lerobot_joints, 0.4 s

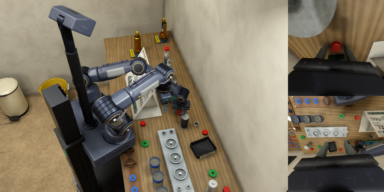R joints -11 -20 -6 111 -22 90 27, 262 -301 394, 0 0 -100, 35 94 0, 52. L joints -34 90 10 46 -44 64 110, 534 -160 19, 14 16 -98, -76 65 0, 56. Torso joints 573. Base. Camera -315 -980 1416, 39 56 -73, 81 -58 -2
{"right_j1.pos": -11.4, "right_j2.pos": -19.7, "right_j3.pos": -5.9, "right_j4.pos": 111.0, "right_j5.pos": -22.1, "right_j6.pos": 90.4, "right_j7.pos": 26.7, "right_grip.pos": 47, "left_j1.pos": -33.7, "left_j2.pos": 89.6, "left_j3.pos": 10.2, "left_j4.pos": 45.7, "left_j5.pos": -44.1, "left_j6.pos": 64.2, "left_j7.pos": 109.8, "left_grip.pos": 51, "t1.pos": 572.6, "forward.pos": 0.0, "left.pos": 0.0, "turn_left.pos": 0.0}

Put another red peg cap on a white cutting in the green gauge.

{"right_j1.pos": -11.4, "right_j2.pos": -19.7, "right_j3.pos": -5.9, "right_j4.pos": 111.0, "right_j5.pos": -22.1, "right_j6.pos": 90.4, "right_j7.pos": 26.7, "right_grip.pos": 47, "left_j1.pos": -33.6, "left_j2.pos": 89.3, "left_j3.pos": 10.2, "left_j4.pos": 46.1, "left_j5.pos": -43.9, "left_j6.pos": 64.0, "left_j7.pos": 110.1, "left_grip.pos": 15, "t1.pos": 572.5, "forward.pos": 0.1, "left.pos": 0.2, "turn_left.pos": 0.0}
